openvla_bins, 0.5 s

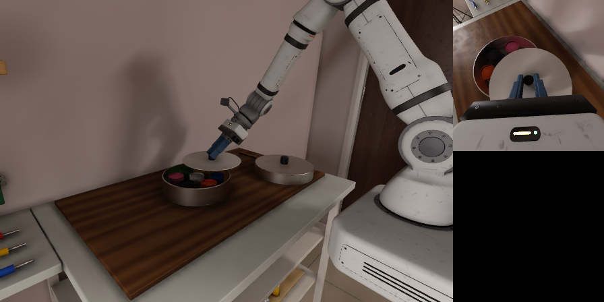R -45 7 812, -68 73 -4, -35 -28 89, 21. Camera 357, 4 -95 -30

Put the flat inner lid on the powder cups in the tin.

117 139 110 129 124 126 30
